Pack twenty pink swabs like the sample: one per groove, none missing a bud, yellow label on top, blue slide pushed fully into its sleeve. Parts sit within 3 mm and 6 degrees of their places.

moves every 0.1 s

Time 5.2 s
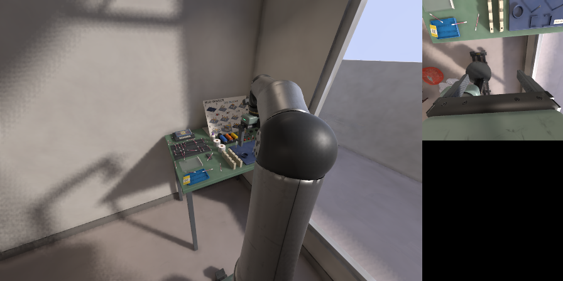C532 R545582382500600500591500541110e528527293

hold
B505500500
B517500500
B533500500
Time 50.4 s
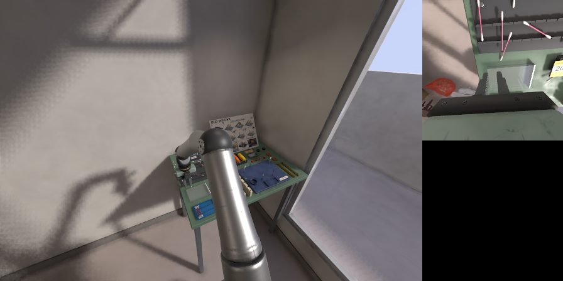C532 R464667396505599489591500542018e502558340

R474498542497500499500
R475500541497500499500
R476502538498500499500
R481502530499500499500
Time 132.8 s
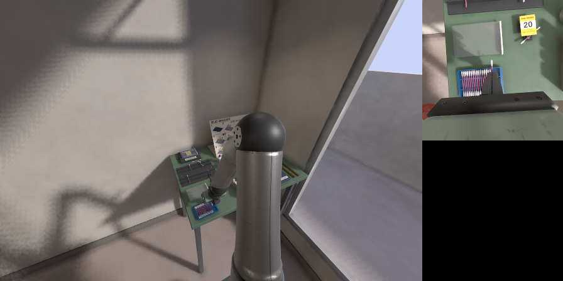C532 R498669372483592535590500543001e524534314

R502503494
R505506487
R505510487
R503512492
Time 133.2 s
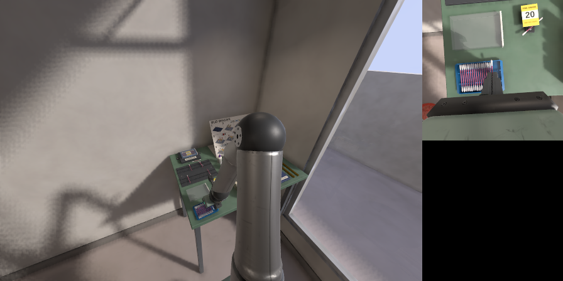C532 R500673368483592535590500543001e524535315

R501511497
R500506499501500500510
R500502500501500500508
hold
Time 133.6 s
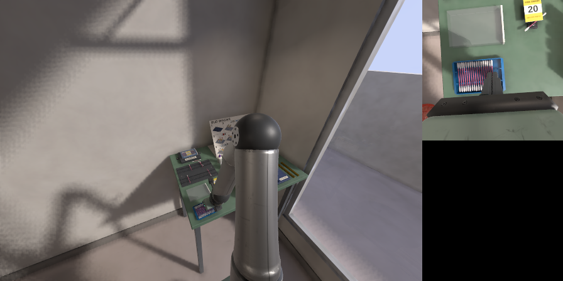C532 R500675367483592536590500543001e524536318

hold
hold
hold
hold
hold
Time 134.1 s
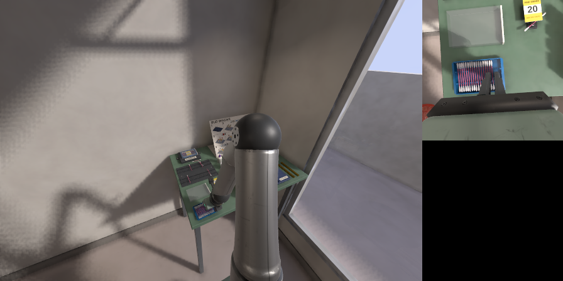C532 R500675368483592536590500543007e524536318

R501492500499499500500
R503484503498497499540
R506484514495491499540
R508488526491485498540
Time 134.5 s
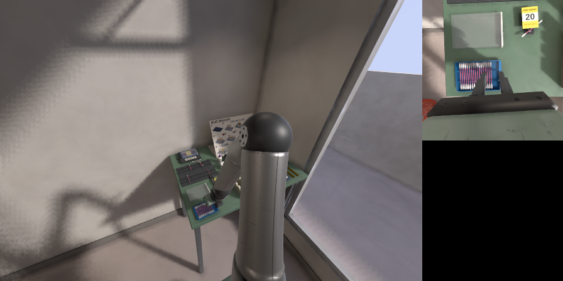C532 R501670370482593531587501549043e530535315

R512492536489482497536
R512494540488480496500
R512497543487479495500
R513499543488480494500
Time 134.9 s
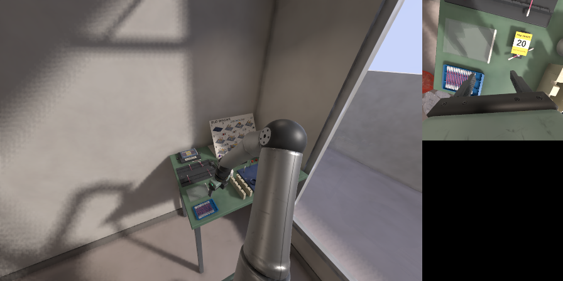C532 R506667387482598508569507572079e543544325

R512501540489481494500
R511502536490482494500
R509502530493487494500
R506502522496492496500
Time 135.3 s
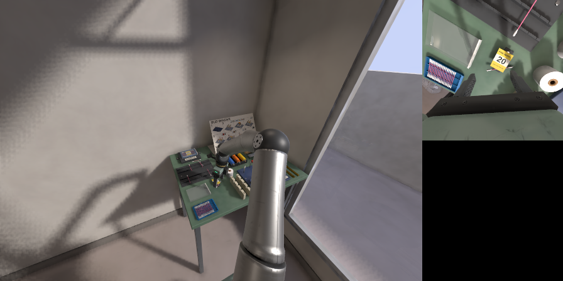C532 R511668403491599490550514586079e544558340

R504501512498495498500
hold
hold
hold
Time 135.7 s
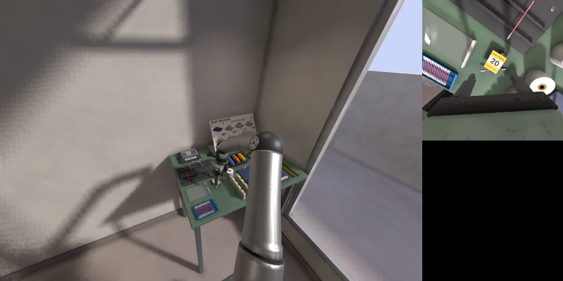C532 R512668406493599487546514588079e543561343

hold
R499510500
R499520499
R499521499
